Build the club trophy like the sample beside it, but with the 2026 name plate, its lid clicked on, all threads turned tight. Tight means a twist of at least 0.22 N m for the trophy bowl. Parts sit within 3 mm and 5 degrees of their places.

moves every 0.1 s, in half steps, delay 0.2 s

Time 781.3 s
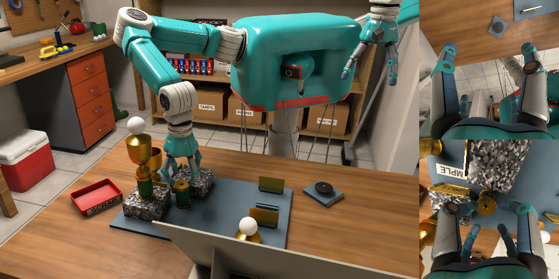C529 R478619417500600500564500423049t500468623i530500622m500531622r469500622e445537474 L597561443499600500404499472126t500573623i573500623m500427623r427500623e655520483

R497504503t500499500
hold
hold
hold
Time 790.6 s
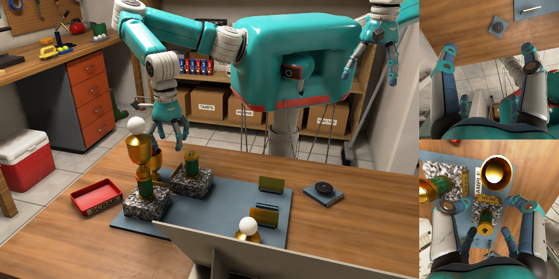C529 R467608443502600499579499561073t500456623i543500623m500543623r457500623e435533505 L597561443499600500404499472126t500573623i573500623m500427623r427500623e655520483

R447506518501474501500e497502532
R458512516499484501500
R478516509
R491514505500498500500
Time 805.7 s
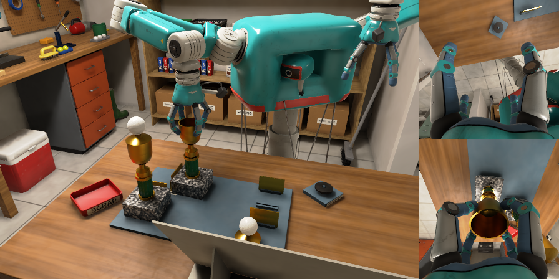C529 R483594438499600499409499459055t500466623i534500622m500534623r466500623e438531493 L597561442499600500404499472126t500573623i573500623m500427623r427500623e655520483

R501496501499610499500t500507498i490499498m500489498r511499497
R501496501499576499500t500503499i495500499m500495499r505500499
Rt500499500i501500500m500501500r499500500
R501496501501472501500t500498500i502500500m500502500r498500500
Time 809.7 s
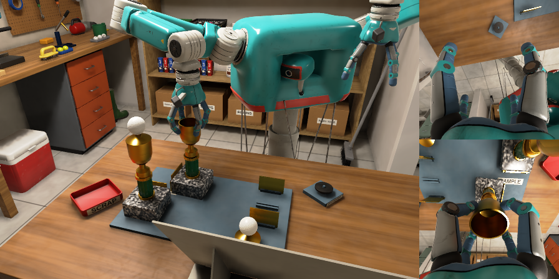C529 R483594438499600498449501586053t500466622i534500622m500533622r467500622e438532493 L597561442499600500404499472126t500573623i573500623m500427623r427500623e655520483

R500498500499612499500t500510497i485500496m500485496r515500496
R499498501499612499500i486500496m500486496r514500496
R500496503499612499500t500509498m500486497
R501498501499612499500
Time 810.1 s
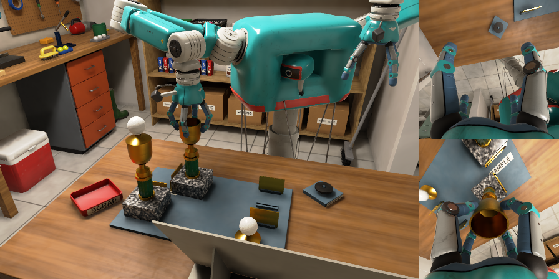C529 R483594438499600499523501597054t500466622i534500622m500534622r466500622e438531494 L597561442499600500404499472126t500573623i573500623m500427623r427500623e655520483

R500498503497612500500
R500498503497612500500
R499498501499610499500i487500497m500487497r513500497
R499498501499610499500
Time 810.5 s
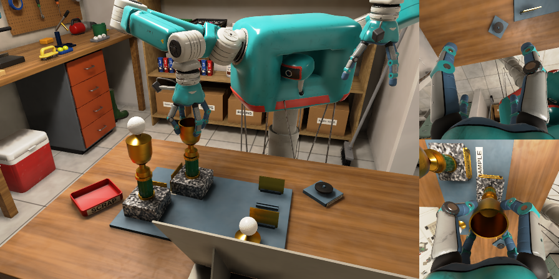C529 R483594438499600499587501548055t500465623i534500622m500534623r466500623e438531494 L597561442499600500404499472126t500573623i573500623m500427623r427500623e655520483

R500498503499612499500t500509498i488500497m500488497
R500498503499612499500t500508498r512500497
R500498503499610499500i489500497
R500498503499612501500t500507498m500489497
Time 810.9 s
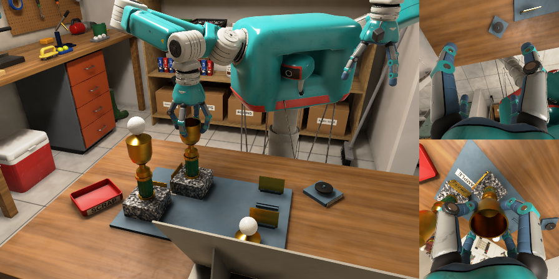C529 R483594438499600499591500458055t500466623i534500622m500534623r466500623e438531494 L597561442499600500404499472126t500573623i573500623m500427623r427500623e655520483

R500498503499612501500
R500498503499612499500
R500498503499612499500t500508498m499488497
R500498503497612500500
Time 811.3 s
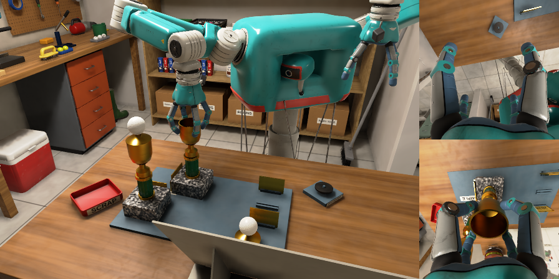C529 R483594438499600499530499405055t500466623i534500622m500534623r466500623e438531493 L597561442499600500404499472126t500573623i573500623m500427623r427500623e655520483

R500498503497610500500i488500497m499487497r513500496
R500498503499612499500m499487497
R501498501499612499500m499487497
R501498501497612500500m499487497
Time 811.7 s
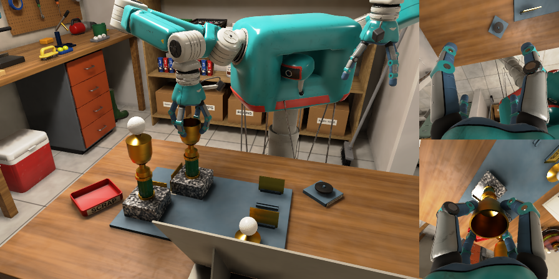C529 R483594438499600498450498413055t500466623i534500622m500534623r466500623e438531494 L597561442499600500404499472126t500573623i573500623m500427623r427500623e655520483

R501498501497612500500
R501498501499612499500
R501498501499612499500
R501498501499610499500i489500497m499488497r511500497
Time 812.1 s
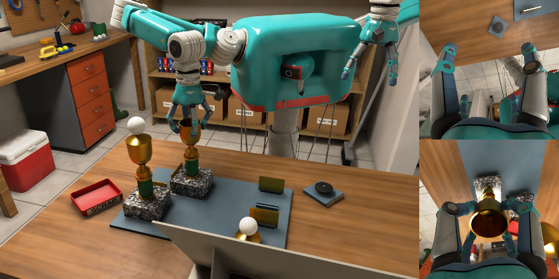C529 R483594438499600498402499478055t500466623i534500622m500534623r466500623e439531494 L597561442499600500404499472126t500573623i573500623m500427623r427500623e655520483

R501498501500576500500t500503499i495500499m500495499r505500499
Rt500499500i501500500m500501500r499500500
R500498500500472500500t500498500i501500500m500502500r498500500
R499498501500422500500t500497500i503500500m500503500r497500500
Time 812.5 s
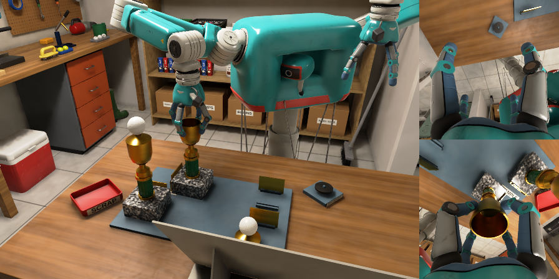C529 R483594438499600499411500546055t500466623i534500622m500534623r466500623e439531493 L597561442499600500404499472126t500573623i573500623m500427623r427500623e655520483

R500498503501396501500t500496500i503500500m500503500r496500500
R500496503501390501500i503500500m500504500
R500496500500388500500i503500500r497500500
R500498500500390500500t500498500
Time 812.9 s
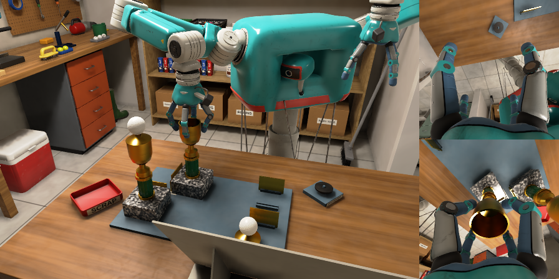C529 R483594438499600499401499517060t500463623i537500622m500537623r463500623e439531494 L597561442499600500404499472126t500573623i573500623m500427623r427500623e655520483

R499498501501390501500
R499498501501388501500
R500498500501390501500i501500501
R500496503501390501500t500500501
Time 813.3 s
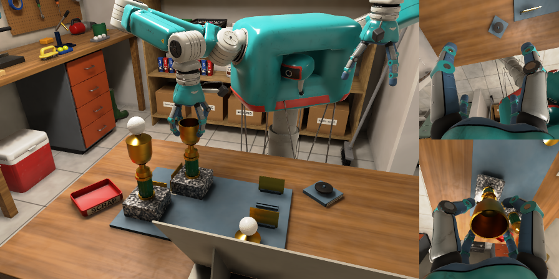C529 R483594438499600498428498430067t500460623i540500622m500540623r460500623e439531494 L597561442499600500404499472126t500573623i573500623m500427623r427500623e655520483

R500496503501390501500
R499498501501390501500
R500498500503388500500e497508497
R500498500503388500500
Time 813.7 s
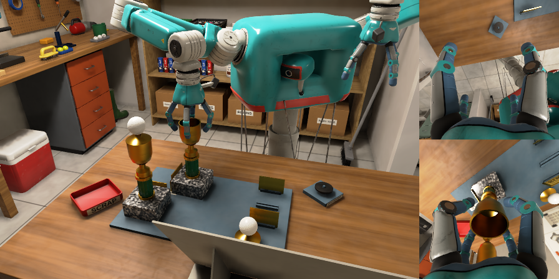C529 R483594438499600498492498400067t500459623i541500623m500540623r460500623e439530494 L597561442499600500404499472126t500573623i573500623m500427623r427500623e655520483

R500496500501388501500
R500498503501388501500
R500498503501388501500
R500498503501390501500
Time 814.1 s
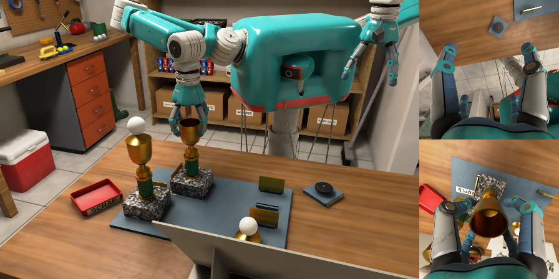C529 R483594437499600499575500434067t500460623i541500623m500540623r460500623e438531493 L597561442499600500404499472126t500573623i573500623m500427623r427500623e655521483

R499498501501390501500
R499498501501388501500
R500498500501388501500
R501496501501388501500
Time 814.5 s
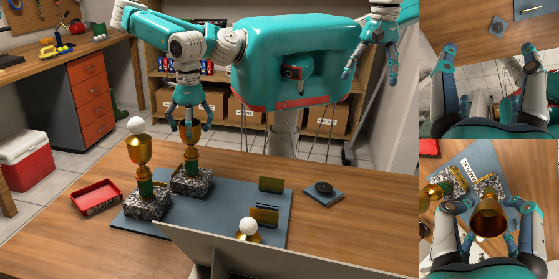C529 R483594438499600499599501511067t500460623i541500623m500540623r460500623e438531493 L597561442499600500404499472126t500573623i573500623m500427623r427500623e655520483

R500496503501390499500
R500498503503388500500
R499498501501390501500
R500498500500388500500t500502500i498500500m500499501r501500501
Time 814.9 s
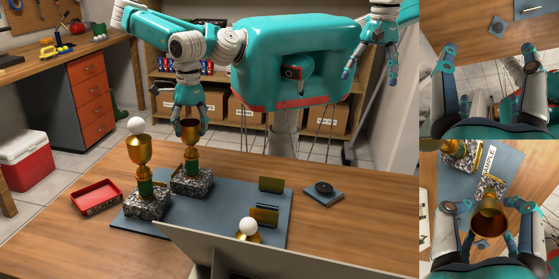C529 R483594438499600499566502575067t500460623i541500623m500540623r460500623e438531494 L597561442499600500404499472126t500573623i573500623m500427623r427500623e655521483

R500498500500390500500t500505500i495500500m500495501r504500501
R500496503501392501500t500505500i495500500m500495500r505500500
R500496503501422501500t500505500i495500500m500495500r505500500
R500498503500466500500t500505499i493500499m500493499r507500499
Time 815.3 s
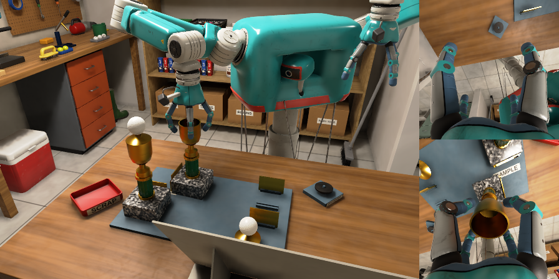C529 R483594437499600498480501598064t500461624i539500623m500539624r461500623e438531494 L597561442499600500404499472126t500573623i573500623m500427623r427500623e655521483

Rt500511497i484500496m500484496r515500496
Rt500514496i480500494m500480494r519500494
R500498500500502500500t500510497i487500496m500487496r513500496
R500498500500534500500t500506498i492500498m500492498r508500498
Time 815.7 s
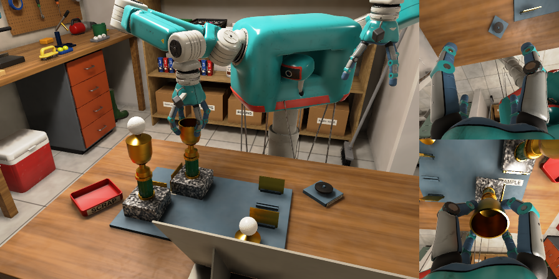C529 R483594438499600498447501585056t500465623i535500623m500535623r466500623e438531494 L597561442499600500404499472126t500573623i573500623m500427623r427500623e655521483

R499498501499578499500t500504499i495500499m500495499r505500499
R499498501499604499500t500503499i496500499m500495499r504500499
R500498500499610499500t500504499i495500499r505500499
R500498500499610499500t500506498i493500498m500493498r507500498
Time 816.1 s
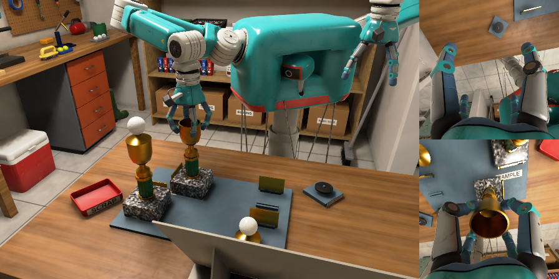C529 R483594438499600498472501596055t500466623i535500623m500534623r466500623e438531494 L597561442499600500404499472126t500573623i573500623m500427623r427500623e655521483

R500498503499612499500t500507499i491500498m500491498r509500498
R500498503497614500500m500490498
R500498503499614501500i490500498r510500498
R499498501499612499500i491500498m500491498r509500498
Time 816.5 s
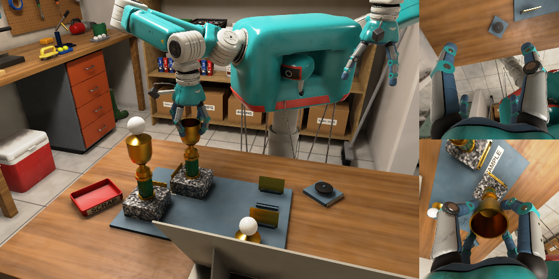C529 R483594438499600499560502580055t500466623i535500623m500534623r466500623e439531494 L597561442499600500404499472126t500573623i573500623m500427623r427500623e655521483

R499498501499612499500t500506499i493500499m500493499r507500499
R500498503499612499500t500504499i495500499m500495499r505500499
R500498503499612499500t500503499i497500499m500496499r504500499
R500498503499610499500t500502499i498500500m500497499r503500499
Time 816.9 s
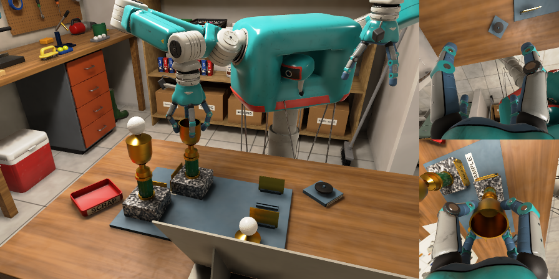C529 R483594438499600499598501519055t500466623i534500623m500534623r466500623e439531494 L597561442499600500404499472126t500573623i573500623m500427623r427500623e655521483

R501498501497612500500t500503499
R501498501497612500500t500505499i495500500m500494499r507500499
R500498503499612499500t500508498i490500498m500489498r511500498
R500498503499612499500t500509498i489499497m500488497r512499497
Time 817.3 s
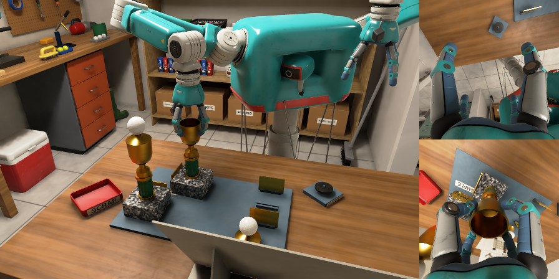C529 R483594437499600499580500440056t500465623i535500623m500535623r465500623e439531494 L597561442499600500404499472126t500573623i573500623m500427623r427500623e655521483

R501498501499612499500t500507498i490499497m500489497r510499497
R501498501499612499500t500506499i492499498m500491498r508499498
R500498500499610499500t500505499i494499499m500493498r507499498
R501496501497612500500
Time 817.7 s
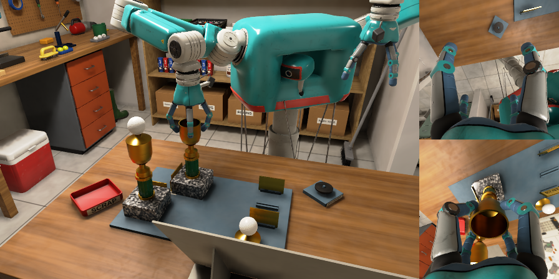C529 R483595438499600499499499400054t500466623i534500623m500534623r466500623e439531494 L597561442499600500404499472126t500573623i573500623m500427623r427500623e655521483

R501496501497612500500t500505499i495499499m500494499
R500498500499612499500
R499498501499614499500i494499499
R500498500497610500500i494499499
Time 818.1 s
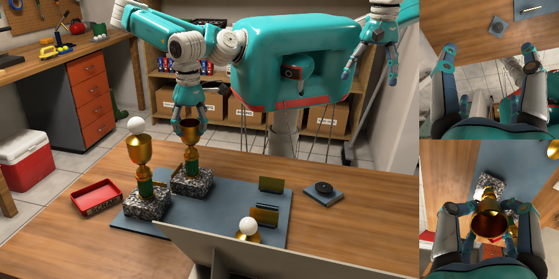C529 R483595438499600499426499433055t500466623i534500623m500535623r466500623e439530494 L597561442499600500404500472126t500573623i573500623m500427623r427500623e655521483

R500498500497610500500
R499498501497612500500
R499498501499610499500t500504499i495499499r506499499
R500498500500578500500t500502500i497500500m500497500r503500500
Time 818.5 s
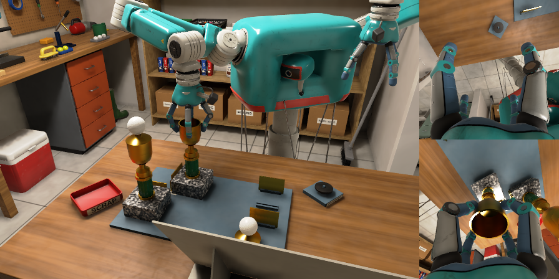C529 R483595438499600498401499510055t500466623i535500623m500535623r466500623e439530494 L597561443499600500404499472126t500573623i573500623m500427623r427500623e655521483

Rt500499500i501500500m500501500r499500500
R499498501500472500500t500498500i502500500m500502500r498500500
R500498503500422500500t500497500i503500500m500503500r497500500
R500498503501400501500t500496500i504500500m500504500r496500500
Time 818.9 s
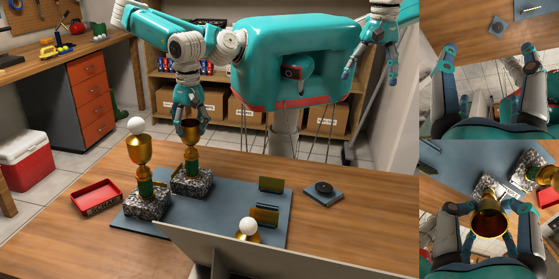C529 R483595437499600499415500552056t500465623i535500623m500535623r465500623e439530493 L597561443499600500404499472126t500573623i573500623m500427623r427500623e655521483

R500496500501394501500t500496500i504500500m500504500r496500500
R500496500501390501500
R500498503501390501500
R500498503500392500500t500499500
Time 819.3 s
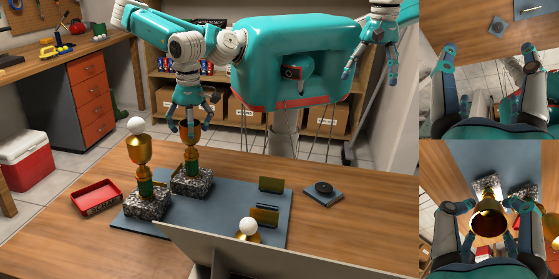C529 R483594437499600499403499478065t500461623i539500623m500539623r461500623e439530494 L597561442499600500404499472126t500573623i573500623m500427623r427500623e655521483

R499498501500392500500
R499498501501392501500
R500498500501390501500
R501498501503390500500
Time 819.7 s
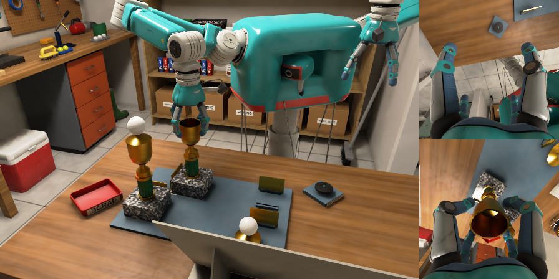C529 R483595438499600498449498414067t500460623i540500623m500540623r460500623e439530494 L597561443499600500404499472126t500573623i573500623m500427623r427500623e655521483

R500498503501392501500
R499496501501392501500
R499496501501394501500
R501498501501392501500
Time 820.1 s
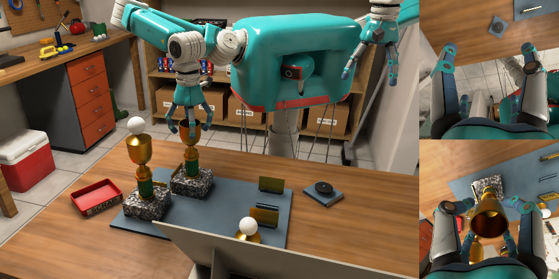C529 R483595438499600498528499404067t500459623i540500623m500540623r460500623e439530494 L597561442499600500404499472126t500573623i573500623m500427623r427500623e655521483

R501498501501392501500
R500498500501392501500
R499498501501392501500t500502500i498500500m500498500r501500500
R500498503501392501500t500505500i495500500m500495500r505500500
